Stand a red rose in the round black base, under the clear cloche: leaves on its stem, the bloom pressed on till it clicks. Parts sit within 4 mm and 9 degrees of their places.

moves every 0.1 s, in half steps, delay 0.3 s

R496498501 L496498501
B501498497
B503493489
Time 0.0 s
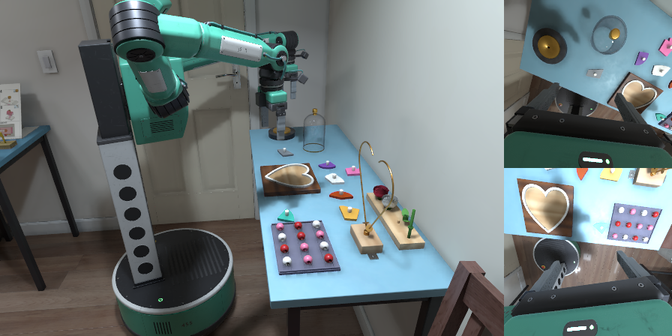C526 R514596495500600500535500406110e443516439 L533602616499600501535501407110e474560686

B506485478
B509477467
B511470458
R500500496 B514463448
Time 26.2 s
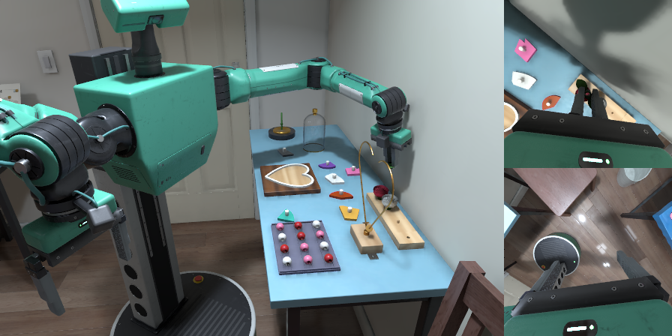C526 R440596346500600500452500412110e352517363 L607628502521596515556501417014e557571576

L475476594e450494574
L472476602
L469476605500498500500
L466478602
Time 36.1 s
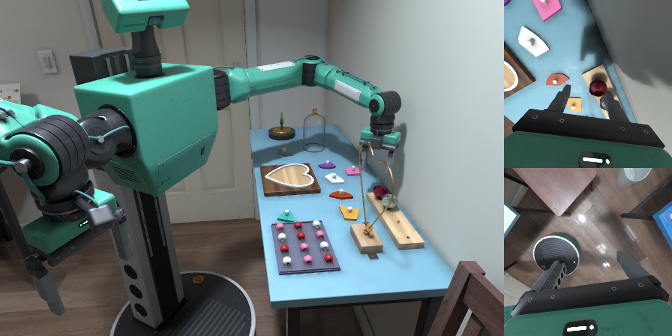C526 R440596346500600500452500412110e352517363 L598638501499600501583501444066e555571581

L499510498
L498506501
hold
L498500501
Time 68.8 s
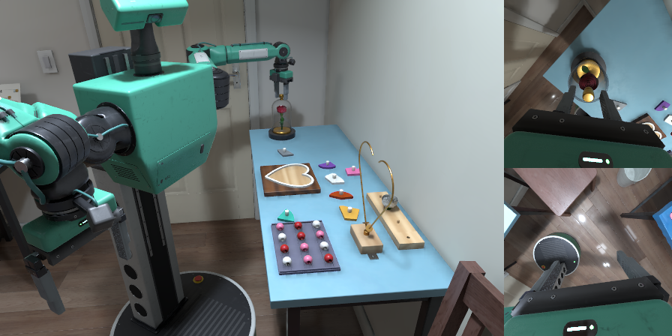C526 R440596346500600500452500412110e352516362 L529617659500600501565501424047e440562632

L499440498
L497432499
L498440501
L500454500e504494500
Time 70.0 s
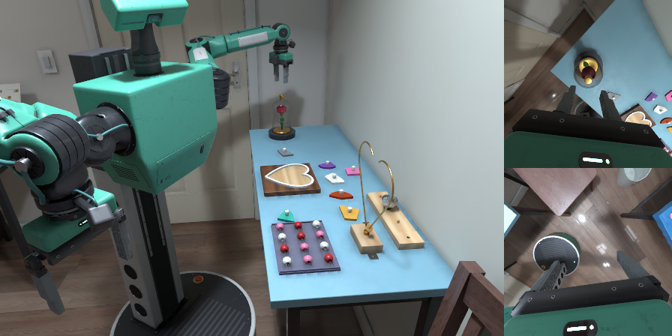C526 R440596346500600500452500412110e352516362 L529597659500600501565501424047e441556632

hold
hold
hold
hold
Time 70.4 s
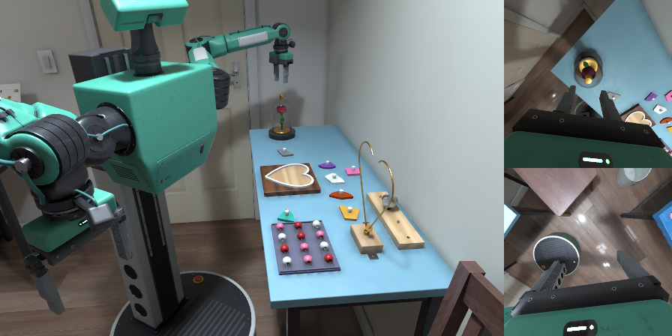C526 R440596346500600500452500412110e352516362 L529597659500600501565501424047e442555632

hold
hold
hold
hold
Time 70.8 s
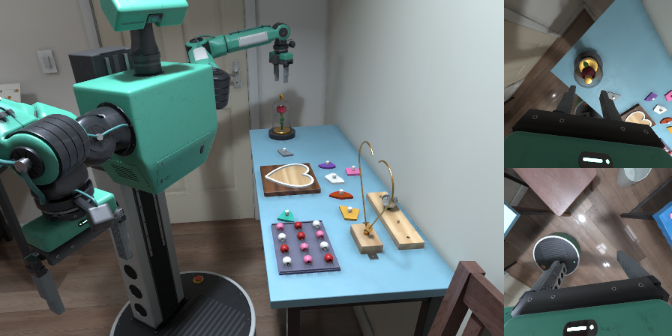C526 R440596346500600500452500412110e352516362 L529597659500600501565501424047e442555632

done
